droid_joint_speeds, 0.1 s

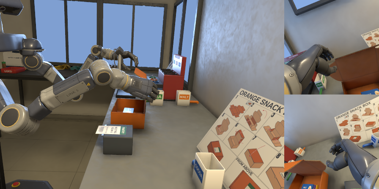R joints 27 68 -38 63 65 -57 48, 725 -133 1005, 23 84 -50, 96 -27 0, 30, tips 15 24 124, 21 70 125, 4 70 125, -12 70 122, -28 73 109. L joints 20 52 -8 98 29 -72 10, 643 224 1057, 62 -32 -72, -78 -10 -62, 31, tips 15 -24 124, 21 -70 125, 4 -69 125, -12 -70 121, -27 -72 109. Torso joints 442. Base. Camera 698 -956 1204, 1 97 -25, 100 1 6

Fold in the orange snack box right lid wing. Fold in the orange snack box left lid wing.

[-0.06, -0.09, -0.08, 0.22, -0.29, 0.07, 0.36, 0.68, 0.000, 0.000, 0.000, 0.000, 0.000, 0.000, 0.000, 0.000, 0.000, 0.000, 0.000, 0.000, 0.000, 0.000, 0.000, 0.24, 0.37, 0.47, -0.97, 0.74, -0.43, 0.12, 0.68, 0.000, 0.000, 0.000, 0.000, 0.000, 0.000, 0.000, 0.000, 0.000, 0.000, 0.000, 0.000, 0.000, 0.000, 0.000, 0.000, 0.000, 0.000, 0.00]
